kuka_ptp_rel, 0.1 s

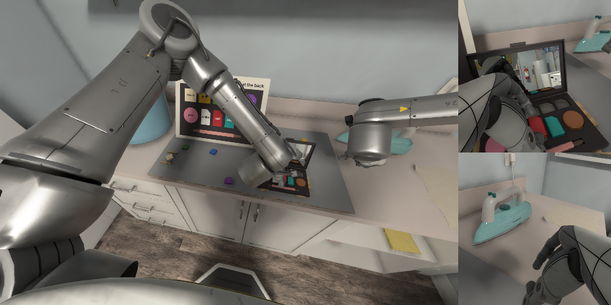R joints 107 70 -118 120 -121 80 -14, 577 -347 99, 44 7 -89, 17 -99 0, 10, tips 17 32 123, 19 70 124, 7 47 80, -11 43 71. L joints 109 22 -108 117 -147 57 -23, 497 -125 36, 3 -50 -87, -100 1 -4, 16, tips 16 -27 122, 18 -72 124, 7 -47 72, -11 -45 64. Torso joints 726. Base. Head 11 47. Camera 134 12 525, 67 13 -73, 19 -98 0

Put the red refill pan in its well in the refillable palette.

R: PTP_REL {A1 0.00, A2 0.09, A3 -0.02, A4 0.06, A5 -0.05, A6 -0.03, A7 0.00}
L: PTP_REL {A1 -0.53, A2 -0.25, A3 -0.06, A4 0.20, A5 -1.00, A6 0.77, A7 0.43}
L: GRIP(1.6)
